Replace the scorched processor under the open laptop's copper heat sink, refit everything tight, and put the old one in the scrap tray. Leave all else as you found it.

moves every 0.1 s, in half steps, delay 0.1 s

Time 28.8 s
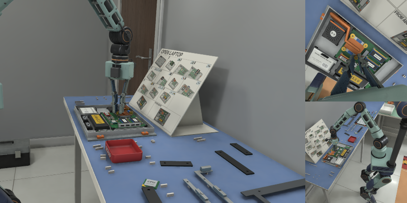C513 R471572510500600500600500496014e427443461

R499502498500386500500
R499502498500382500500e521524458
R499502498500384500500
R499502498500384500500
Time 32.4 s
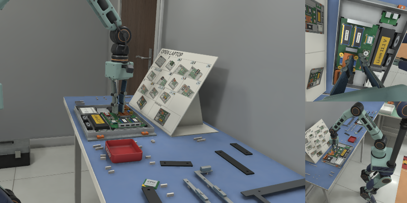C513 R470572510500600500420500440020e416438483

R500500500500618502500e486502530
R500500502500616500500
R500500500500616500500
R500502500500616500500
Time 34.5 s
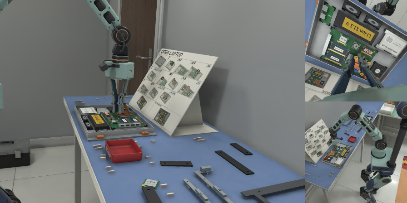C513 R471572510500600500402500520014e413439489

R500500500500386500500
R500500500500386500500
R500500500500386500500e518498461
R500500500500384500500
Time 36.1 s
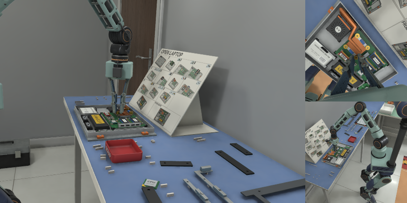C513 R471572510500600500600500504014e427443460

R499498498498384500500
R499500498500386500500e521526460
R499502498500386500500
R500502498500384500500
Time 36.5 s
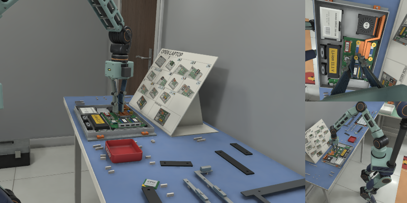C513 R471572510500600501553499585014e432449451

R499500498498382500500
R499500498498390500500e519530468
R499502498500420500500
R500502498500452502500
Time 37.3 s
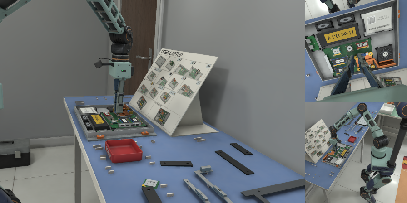C513 R471571510500600501458499591014e436455443

hold
R500490500498516500500
R499480504498534500500
R495478521500562500500
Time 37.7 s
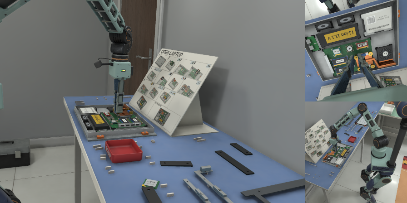C513 R471570510500600500465500594014e435453444

R491482545502586500500
R486488569500592502500
R484492585500592502500
R484498587500594500500e494498579
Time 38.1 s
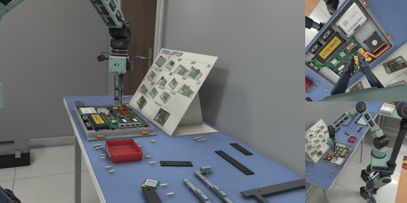C513 R469567519500600500517500599014e433450454

R486498579500594498500e492500572
R484498578502598499500
R484498578502600500500
R486500577500598500500
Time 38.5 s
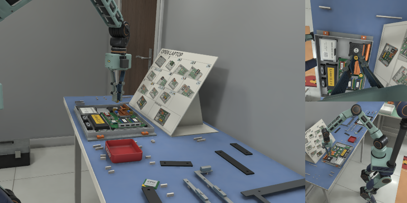C513 R465566539500600500583500555014e430450475

R486502577500598500500
R485504575502596500500
R485508573502598499500
R488518563500598498500
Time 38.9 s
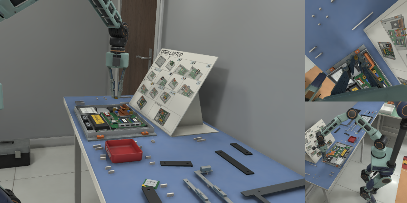C513 R462567555500600500599500485014e426452491

R491530549500596500500e489524553
R496540532502594500500
R497544520502588499500
R498536510502558499500
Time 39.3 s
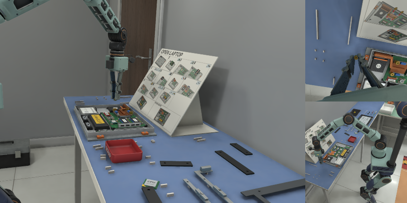C513 R461574565500600500564500423014e423457502

R500524502500526500500
R500514498500510500500
hold
hold
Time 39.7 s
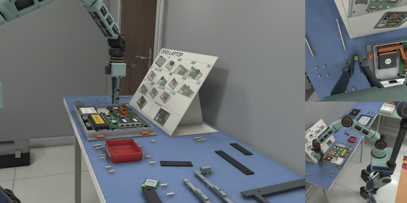C513 R460579566501600500547500412014e423459504

R500500500500500502510
R500500500500500502508
hold
hold
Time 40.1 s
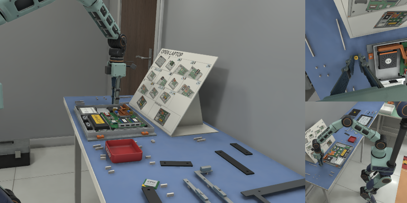C513 R460579566500600500547500412022e423459504

hold
hold
R500488500500510500500
R500474500500526500500
R501462494500554500500
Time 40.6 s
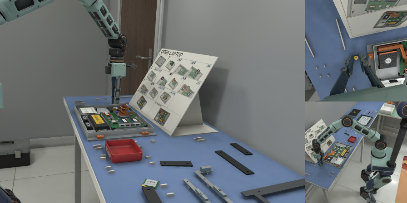C513 R460577566500600500542500409022e422457504

R505460487500578500500
R509464480502590500500
R512470470500594500500
R518476461500594500500
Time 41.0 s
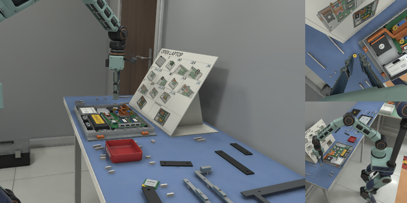C513 R462569562500600500484500401022e416451503

R520484455500592500500e489480487
R526490447500592502500
R528496441500594502500
R527500445500592500500
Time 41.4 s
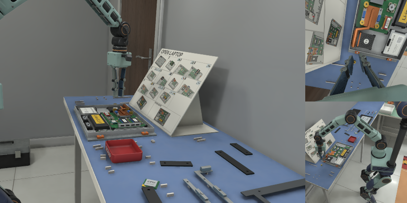C513 R466566553500600500430500429022e414447501

R525502442500590500500
R528500439500586500500
R531500436500584500500
R529504437500586500500
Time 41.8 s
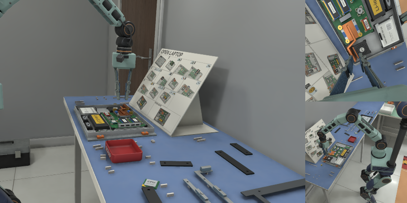C513 R473566539500600501400500497022e413444499

R527508445500588500500
R518510463500584502500
R509510480500574502500
R504508491498548500500
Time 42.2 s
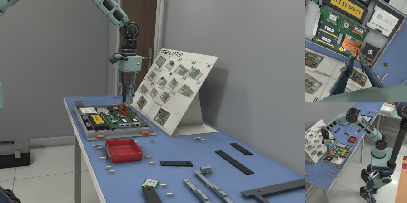C513 R477568528500600501418499558022e413445500

R501504496498522500500
R500500498500508500500
Re504498493
hold
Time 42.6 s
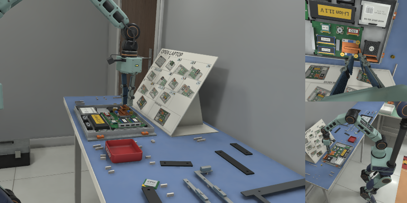C513 R478568527500600500429500571022e412445501

hold
hold
R500512500
R502522500
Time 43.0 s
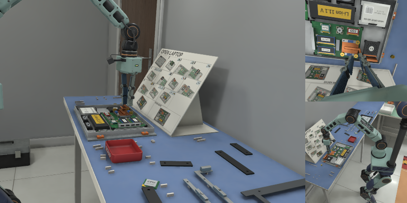C513 R478568527500600500429500571022e413446500

R502524500
R500516500
R498508500
hold
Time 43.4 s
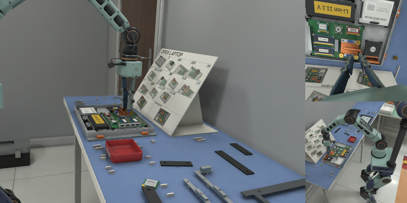C513 R478573527500600500429500570022e414447501

R500502500500500500478
hold
hold
hold
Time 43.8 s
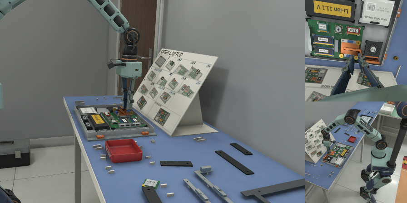C513 R478573527500600500429500570014e414448501

hold
hold
hold
hold
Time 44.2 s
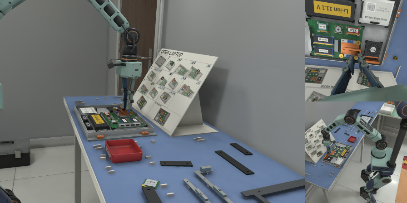C513 R478573527500600500429500570014e414448501

R500502500500452500500
R500502500500406500500
R500502500500388500500
R500502500500388498500
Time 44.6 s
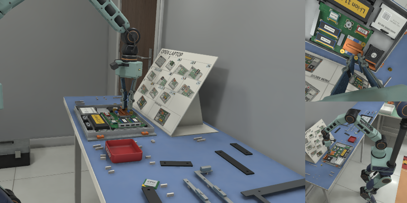C513 R478573527500600500403500523014e417447497

R500502500500386498500e522496464
R500502500500386500500
R500502500500388500500
R500502500500388500500
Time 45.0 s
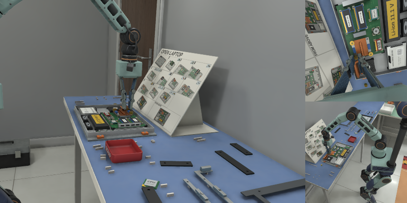C513 R478573527500600500418500442014e421446490

R500502500500388500500
R498502500500390500500e522504464
R498502500500388500500
R498502500500386500500
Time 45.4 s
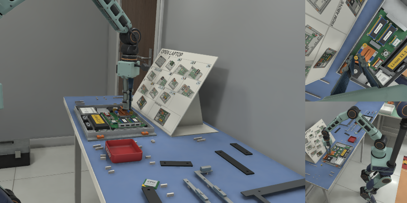C513 R478573528500600500490500401014e425447483

R498502500500388500500
R499502498500390500500
R499502498498388500500e521512466
R499502498498386500500
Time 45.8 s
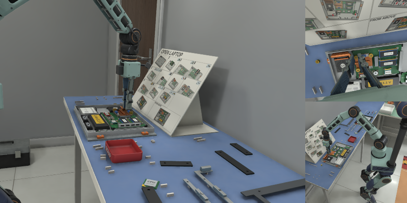C513 R478573528500600500568500426014e430449476

R499502498500390500500
R499502498500388500500
R499502498500388500500
R499502498498388500500
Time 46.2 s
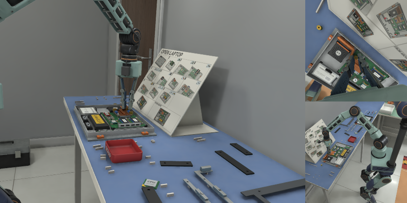C513 R478573528500600500600500501014e434452470

R499502498498388500500e521524468
R499502498500390500500
R499502498500388500500
R499502498500388500500
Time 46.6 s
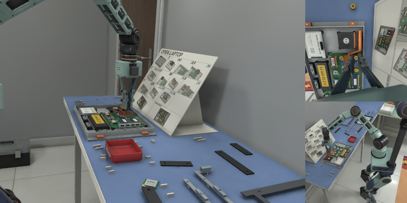C513 R478572528500600500573500569014e437456465

R499502498500390500500
R499502498498388500500
R499502498498386500500e519530474
R499502498498394500500
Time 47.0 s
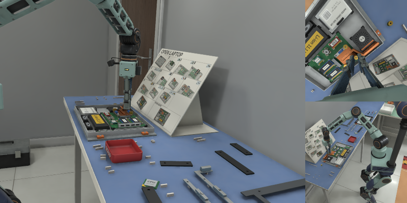C513 R478572528501600500487500599014e441462458

R499502498500420502500
R499502498500452502510
R499502498500478500506
R500502500
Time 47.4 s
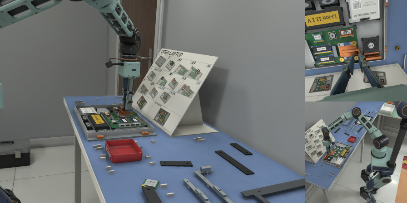C513 R478572527500600500448500585023e443465456

hold
hold
hold
R500500500500550502500
R500500500500598502500
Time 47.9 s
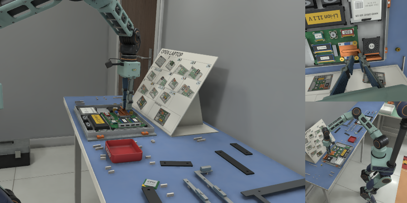C513 R478572527500600500451500587020e442464457

R500500502500616500500e486476521
R500498502500618500500
R500498500500618500500
R501500502500616500500
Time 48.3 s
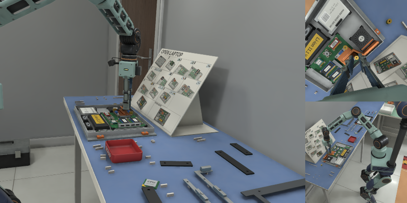C513 R478572527500600500534500594020e439459462

R500500500500618500500
R500498500500616500500e483478525
R500498500500618500500
R500500500500616500500
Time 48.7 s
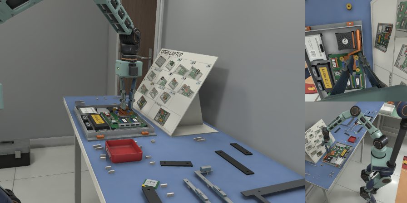C513 R478572527500600500594500534020e435454468

R500500500500618500500
R500500500500616500500
R500500500500616500500e482486529
R500500502500616500500
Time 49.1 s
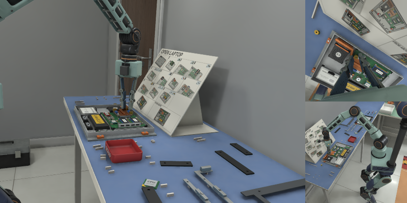C513 R478572527500600500586500448020e431450475

R500500500500616500500
R502498500500614500500
R500500500502616500500
R500500500502616500500
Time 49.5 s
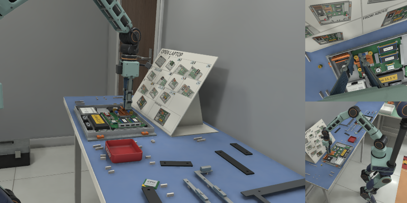C513 R478572527500600500526500403020e427448480

R500500500500616500500e480496528
R500500502500618500500
R500500500500616500500
R500500500500618500500
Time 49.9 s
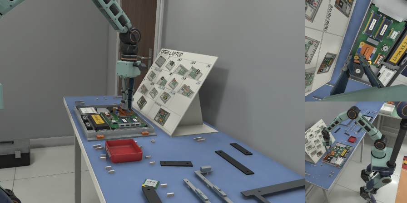C513 R478572527500600500434500425020e421446489

R500500500500616500500
R500500500502616500500
R500500500502616500500e485500527
R500500500500618502500
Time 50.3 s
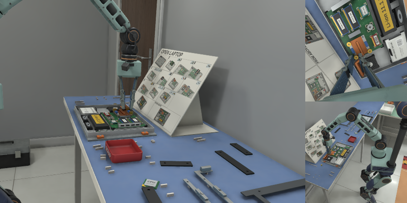C513 R478572527500600501400500503020e417446496

R498502500500618502500
R498504501500610500500
R500502500500582500500
R500502500500548500480e485508525
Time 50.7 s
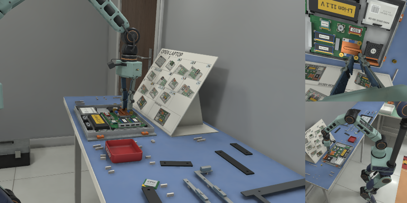C513 R478573528500600500435500576020e413448503

R500502500500522500500
R500502502500506500500
hold
hold
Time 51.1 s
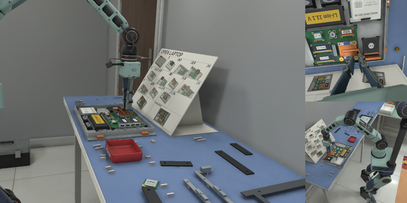C513 R478573527500600500448500585014e412448505

hold
hold
hold
R500502500500452500500
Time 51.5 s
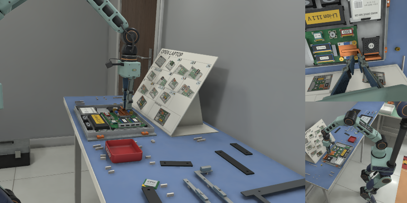C513 R478573527500600500448500585014e412448505

R500502500500402500500
R500502500500384500500
R500502500498382500500
R500502500498382500500
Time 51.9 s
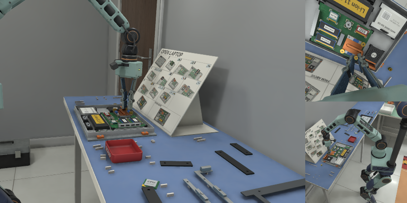C513 R478573527500600500403500522014e416447499

R500502500500382500500
R500500500500386500500
R500500500500382500500e523498460
R500502500500384500500
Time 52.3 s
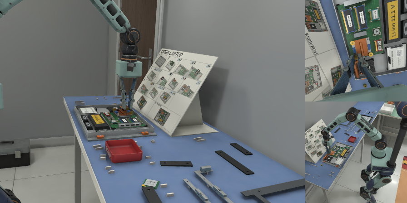C513 R478573528500600499420500440014e420446492

R500502500500382500500
R498502500500384500500
R498502500500382500500
R498502500500382500500
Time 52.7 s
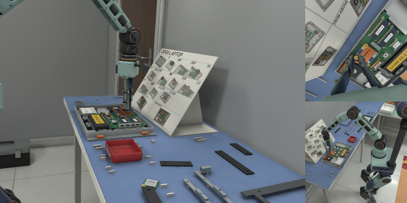C513 R478573528501600500484500401014e423447487

R500502498500382500500
R500502498498384501500e526512463
R499502498498384500500
R499502498500382500500
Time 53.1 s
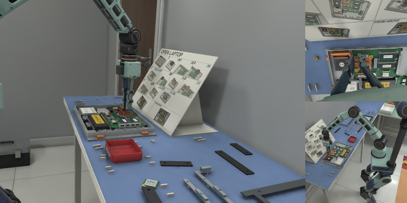C513 R478573528500600500574500433014e429449477

R499502498500382500500
R500502498498384500500
R499502498498386500500
R499502498498384500500e523522467
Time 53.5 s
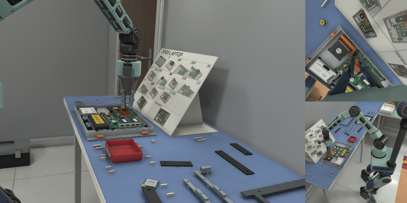C513 R478573528500600500599500515014e433452471

R499502498500384500500
R500502498500384500500
R499502498498386500500
R499502498498382500500
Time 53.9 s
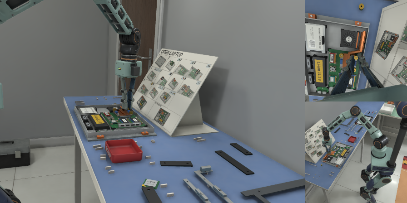C513 R478572528501600500552499585014e437457464

R499502498500382502500
R499502498500382502500e520532470
R499502498498388500500
R499502498498420500500
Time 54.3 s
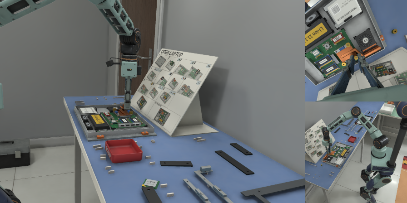C513 R478572528500600500468500595014e441462458

R499502498500452500510
R499502498500478502506
hold
hold
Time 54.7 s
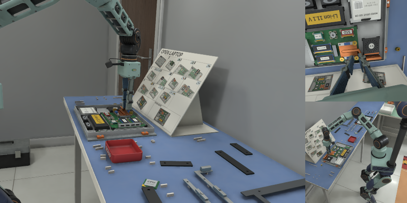C513 R478572527500600500448500585020e442464457

R500502500500500500500
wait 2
R502500500500548500500e496492507
R500500500500598500500
R500500502500618500500
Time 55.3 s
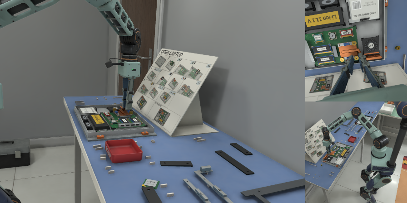C513 R478572527500600500469500595020e441462459

R500498500500616500500
R500498500500618500500e483478525
R500500500500620500500
R500500500500616500500
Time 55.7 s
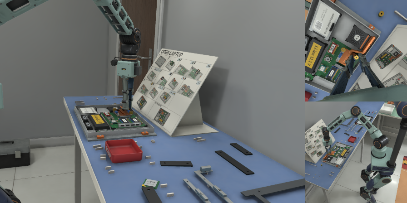C513 R478572527500600500555500584020e437456465

R501498502500614500500
R500498500500616500500
R500500500500618500500
R500500500502618500500e483484527
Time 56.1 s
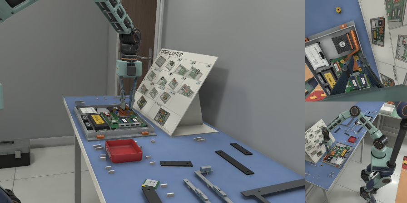C513 R478572527500600500599500512020e432451472

R500500500502616500500
R500500500500616500500
R500500502500616500500
R500500502500618500500
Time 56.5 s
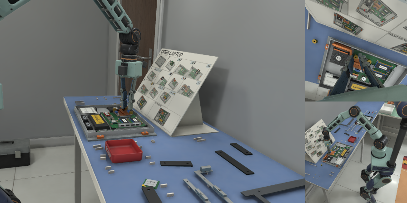C513 R478572527500600500573500431020e428448479

R500500498500616502500e482492529
R500500500500618500500
R500500500500618500500
R500500502502616500500
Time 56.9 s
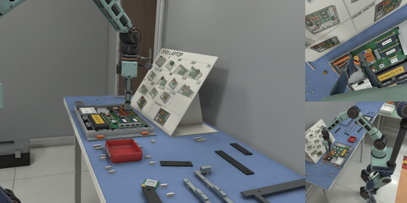C513 R478572527500600500504500400020e425447484

R500500500502616500500
R500500500500616500500e482498529
R500500500500618502500
R500500500500616502500
